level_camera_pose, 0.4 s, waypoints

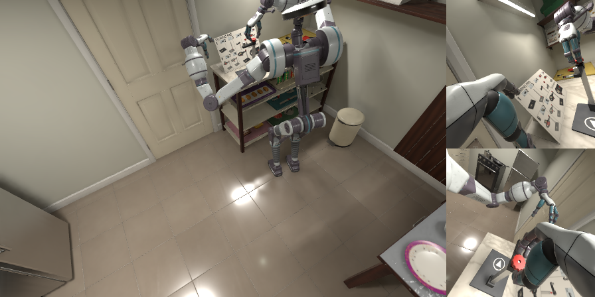R 154 790 1752, 0 100 1, -95 1 -33, 41, tips 21 27 153, 34 88 155, 9 89 154. L -201 815 1702, 31 87 37, -28 46 -84, 119, tips 21 14 152, 30 -130 154, 6 -130 154. Base. Camera 1976, -9 77 63, 99 11 0
R538698688500600501405501467041t500500500i500500500m500500500 L450704675531587537472546416119t500500500i500500500m500500500 B500500500

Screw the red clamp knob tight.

R538698688500600500458500409042t500499500m500501500
